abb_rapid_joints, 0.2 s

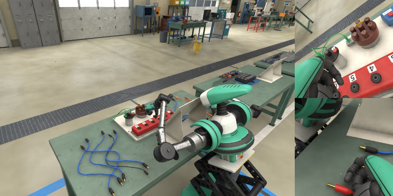R joints -11 71 41 121 128 -111 -45, 293 -325 6, -51 1 -86, 1 100 0, 14, tips 18 26 107, 18 68 108, 6 44 74, -10 40 66, -21 39 59. L joints 100 87 -40 127 86 -96 45, 467 329 164, 0 -1 -100, -99 -15 1, 10, tips 18 -29 106, 17 -65 108, 6 -44 74, -10 -40 66, -21 -39 60. Torso joints 79. Base. Camera -342 1066 917, 67 -57 -48, -63 -77 4
T_ROB_R: MoveAbsJ [-10.6,70.8,41.0,121.1,128.2,-110.7,-45.1], vmax, fine, tool0;
T_ROB_R: g_MoveTo 14.3;
T_ROB_R: Set_thumb [17.5,26.3,106.6];
T_ROB_R: Set_index [17.7,67.5,108.3];
T_ROB_R: Set_middle [6.3,43.7,74.0];
T_ROB_R: Set_ring [-9.8,40.1,66.3];
T_ROB_R: Set_little [-20.7,39.0,59.4];
T_ROB_L: MoveAbsJ [100.0,87.4,-39.7,126.9,86.1,-95.8,45.4], vmax, fine, tool0;
T_ROB_L: g_MoveTo 10.5;
T_ROB_L: Set_thumb [17.5,-29.0,106.0];
T_ROB_L: Set_index [17.5,-65.1,107.6];
T_ROB_L: Set_middle [6.5,-43.8,73.8];
T_ROB_L: Set_ring [-10.0,-40.2,66.2];
T_ROB_L: Set_little [-21.4,-39.1,59.7];
Set_torso [78.9];
Set_base [0.0,0.0,0.0];

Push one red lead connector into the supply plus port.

T_ROB_R: MoveAbsJ [-12.1,71.0,41.4,121.1,127.8,-109.9,-46.1], vmax, fine, tool0;
T_ROB_R: g_MoveTo 14.5;
T_ROB_R: Set_thumb [17.5,26.2,106.6];
T_ROB_R: Set_index [17.7,67.7,108.3];
T_ROB_R: Set_middle [6.2,44.1,74.7];
T_ROB_R: Set_ring [-9.1,40.1,66.1];
T_ROB_R: Set_little [-21.0,38.9,59.4];
T_ROB_L: MoveAbsJ [100.1,87.2,-39.6,126.9,86.1,-96.0,45.4], vmax, fine, tool0;
T_ROB_L: Set_thumb [17.4,-28.9,106.0];
T_ROB_L: Set_index [17.7,-64.9,107.4];
T_ROB_L: Set_middle [6.4,-43.8,74.2];
T_ROB_L: Set_ring [-10.0,-40.2,66.3];
T_ROB_L: Set_little [-20.8,-39.2,58.9];
Set_base [-0.1,0.0,0.0];
